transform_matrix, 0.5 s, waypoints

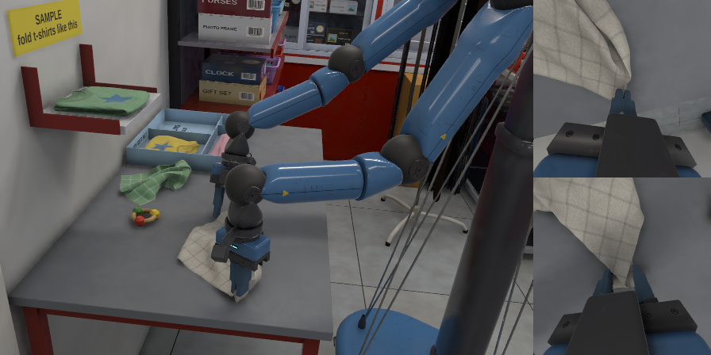R 607 114 837, 8 33 -94, 98 -22 0, 37. L 531 408 848, 1 0 -100, -86 50 -1, 2. Base. Camera 457 1141 1443, 5 -90 -43, -99 -8 7
right matrix: 0.209 0.975 0.076 0.607 0.917 -0.222 0.332 0.114 0.340 0.000 -0.940 0.837; gripper: 0.037
left matrix: -0.502 -0.865 0.005 0.531 -0.865 0.502 -0.003 0.408 0.000 -0.006 -1.000 0.848; gripper: 0.002
base: 0.000 0.000 0.000

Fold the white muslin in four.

right matrix: 0.209 0.975 0.074 0.607 0.917 -0.222 0.331 0.113 0.339 -0.001 -0.941 0.836; gripper: 0.032
left matrix: -0.502 -0.865 0.005 0.531 -0.865 0.502 -0.003 0.408 0.000 -0.005 -1.000 0.849; gripper: 0.000
